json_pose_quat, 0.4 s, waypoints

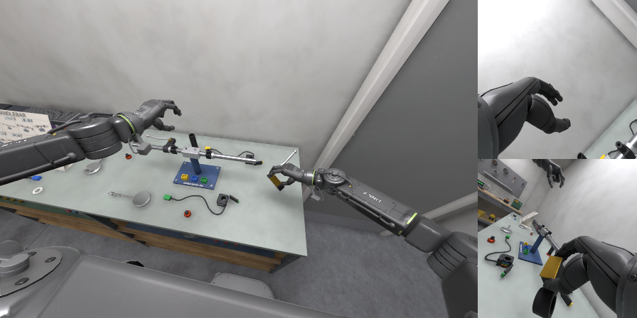R 501 -64 177, 5 58 -82, 39 74 55, 35, tips 12 13 104, 19 61 105, 6 61 105, -8 36 47, -18 35 43. L 492 286 422, 62 -16 -77, -74 20 -64, 34, tips 13 -16 105, 20 -62 106, 6 -63 105, -8 -34 56, -18 -33 50. Base. Head 11 50. Camera 129 15 718, 63 12 -76, 19 -98 0
{"right": {"position": [0.501, -0.064, 0.177], "rotation": [0.039, -0.197, -0.932, -0.301], "gripper": 0.035, "thumb": [0.012, 0.013, 0.104], "index": [0.019, 0.061, 0.105], "middle": [0.006, 0.061, 0.105], "ring": [-0.008, 0.036, 0.047], "little": [-0.018, 0.035, 0.043]}, "left": {"position": [0.492, 0.286, 0.422], "rotation": [0.207, -0.574, 0.746, -0.268], "gripper": 0.034, "thumb": [0.013, -0.016, 0.105], "index": [0.020, -0.062, 0.106], "middle": [0.006, -0.063, 0.105], "ring": [-0.008, -0.034, 0.056], "little": [-0.018, -0.033, 0.050]}, "base": [0.000, 0.000, 0.000], "head": [0.186, 0.868]}

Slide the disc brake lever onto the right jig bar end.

{"right": {"position": [0.556, -0.038, 0.186], "rotation": [0.152, -0.392, -0.850, -0.316], "gripper": 0.020, "thumb": [0.017, 0.059, 0.084], "index": [0.018, 0.037, 0.097], "middle": [0.004, 0.041, 0.096]}, "left": {"position": [0.492, 0.286, 0.423], "rotation": [0.206, -0.574, 0.746, -0.269], "thumb": [0.012, -0.015, 0.105], "middle": [0.005, -0.063, 0.105], "ring": [-0.008, -0.034, 0.055], "little": [-0.018, -0.033, 0.049]}}
